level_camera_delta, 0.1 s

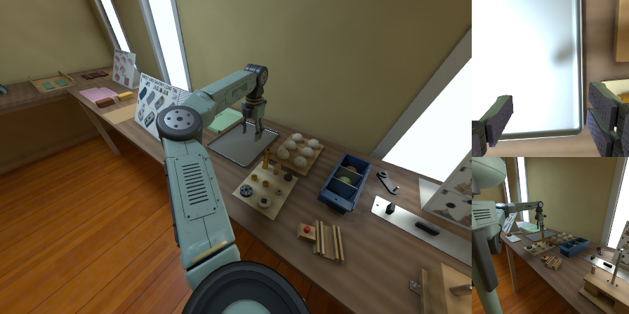R 70 412 605, 0 100 0, 74 0 -68, 70. Base. Camera 533, 0 68 73, 100 0 0

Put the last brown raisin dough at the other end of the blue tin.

R443501502500500500500 B500500500
